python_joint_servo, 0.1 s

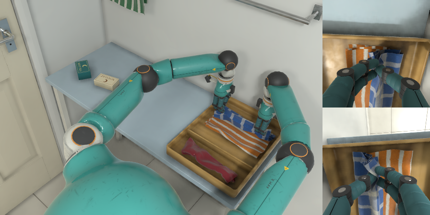R joints 124 34 -76 49 -89 91 42, 677 -66 73, 6 0 -100, -100 0 -6, 0, tips 0 -8 147, 12 5 148, -12 5 148. L joints 121 42 -72 56 -91 92 41, 677 119 73, 6 0 -100, 100 0 6, 0, tips 0 7 147, 12 -3 147, -12 -5 148. Torso joints 313. Base. Camera -214 -327 966, 56 48 -68, 66 -75 1
right.servo_j([2.166, 0.596, -1.319, 0.849, -1.547, 1.594, 0.731])
right.gripper.move(0.000)
right.move_thumb(0.000, -0.008, 0.147)
right.move_index(0.012, 0.005, 0.148)
right.move_middle(-0.012, 0.005, 0.148)
left.servo_j([2.106, 0.737, -1.255, 0.983, -1.590, 1.613, 0.714])
left.gripper.move(0.000)
left.move_thumb(0.000, 0.007, 0.147)
left.move_index(0.012, -0.003, 0.147)
left.move_middle(-0.012, -0.005, 0.148)
torso.move(0.313)
base.move(0.000, 0.000, 0.000)

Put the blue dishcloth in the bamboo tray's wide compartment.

right.servo_j([2.156, 0.536, -1.324, 0.719, -1.544, 1.591, 0.656])
right.move_thumb(0.000, 0.009, 0.138)
right.move_index(0.012, -0.007, 0.142)
right.move_middle(-0.012, -0.009, 0.141)
left.servo_j([2.098, 0.683, -1.264, 0.872, -1.590, 1.608, 0.653])
left.move_thumb(0.000, -0.009, 0.138)
left.move_index(0.012, 0.009, 0.141)
left.move_middle(-0.012, 0.009, 0.141)
